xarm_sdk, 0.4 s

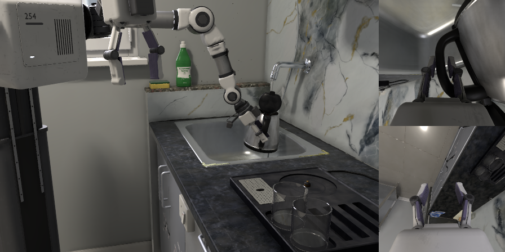R 670 -256 389, 11 -1 -99, 33 94 3, 61. L 580 640 26, 55 27 -79, -17 96 21, 27. Camera 1056 -725 470, -50 82 -27, 85 52 -1
right.set_servo_cartesian([670.4, -255.6, 389.2, 178.2, 5.9, 160.7])
right.set_gripper_position(541)
left.set_servo_cartesian([580.5, 639.8, 25.5, 165.3, 35.3, -178.5])
left.set_gripper_position(240)

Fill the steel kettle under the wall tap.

right.set_servo_cartesian([669.9, -256.4, 389.3, 178.1, 5.9, 160.7])
right.set_gripper_position(540)
left.set_servo_cartesian([580.5, 641.4, 26.8, 163.4, 34.9, -179.7])
left.set_gripper_position(197)
